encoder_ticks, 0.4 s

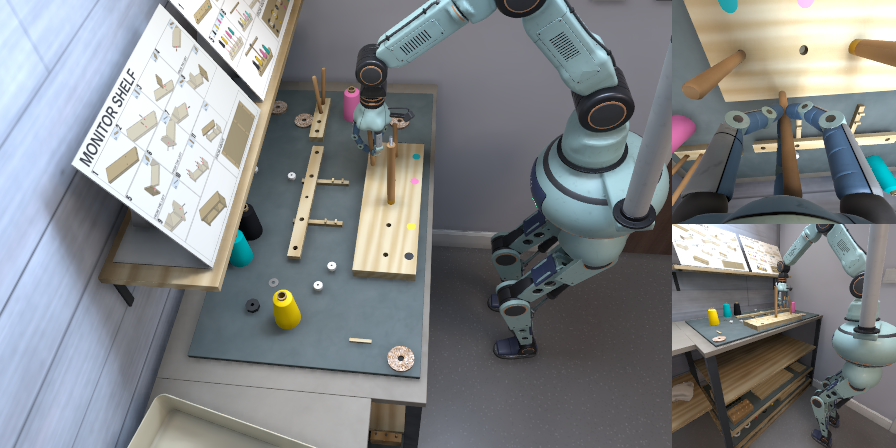R joints 1 25 96 3 49 -55, 510 4 983, 2 4 -100, 61 79 5, 6, tips 0 -9 146, 9 6 146, -11 7 147. Torso joints 283. Base. Camera 463 1076 2053, 9 -61 -79, -100 -6 -8
2056,2337,3145,2085,2610,1424,6,0,-9,146,9,6,146,-11,7,147,283,0,0,2048

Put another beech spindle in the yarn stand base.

2007,2290,3236,2085,2571,1440,0,0,1,141,-3,0,139,3,-3,138,283,0,0,2048
